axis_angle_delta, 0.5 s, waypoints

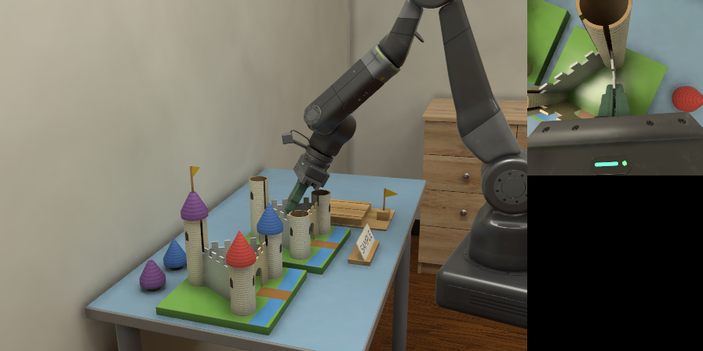R 530 111 89, 39 31 -87, 63 -78 0, 2. Base. Camera -134 1216 566, 53 -79 -30, -84 -55 -3

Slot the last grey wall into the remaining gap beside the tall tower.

position: 0.1 0.0 -0.4; gripper: 1.7
base: 0.0 0.0 0.0
